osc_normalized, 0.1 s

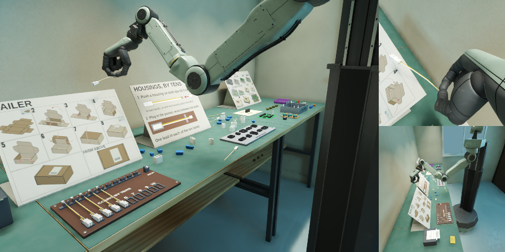R 642 -400 1088, 6 6 -100, 96 -29 4, 0, tips 22 50 129, 25 64 130, 8 54 77, -13 52 68. Base. Camera 427 632 1157, -7 -96 -26, -100 8 -2

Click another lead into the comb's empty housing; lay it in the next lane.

[-0.049, 0.106, -0.099, -0.014, -0.011, 0.126, 1.00, 0.000, 0.000, 0.000, 0.000, 0.000, 0.000, 0.000, 0.000, 0.000, 0.000, 0.000, 0.000, 0.000, 0.000, 0.000]
